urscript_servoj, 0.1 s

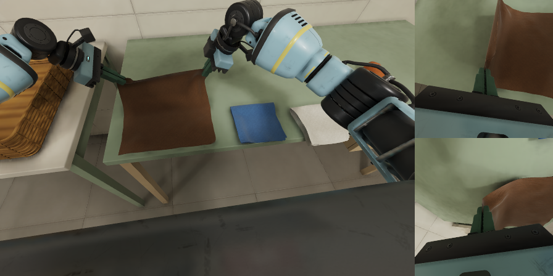R joints 101 19 -63 65 -105 73 -54, 687 -73 905, 27 42 -87, -96 0 -29, 2. L joints 106 37 -77 62 109 -65 -78, 684 209 905, 21 -59 -78, -97 -1 -26, 2. Torso joints 392. Base. Head -8 58. Camera 189 -10 1280, 52 -7 -85, -14 -99 0
servoj([1.7553, 0.3289, -1.1024, 1.1328, -1.8310, 1.2663, -0.9509]) # right
rq_move(251) # right
servoj([1.8483, 0.6426, -1.3407, 1.0754, 1.9020, -1.1297, -1.3577]) # left
rq_move(251) # left
set_torso([0.392])
set_base([0.000, 0.000, 0.0000])
set_head([-0.1403, 1.0138])

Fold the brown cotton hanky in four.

servoj([1.7859, 0.3467, -1.0926, 1.1836, -1.7948, 1.3437, -0.8981]) # right
rq_move(255) # right
servoj([1.8772, 0.6850, -1.3326, 1.1528, 1.9083, -1.1791, -1.2834]) # left
rq_move(255) # left
set_head([-0.1386, 1.0124])
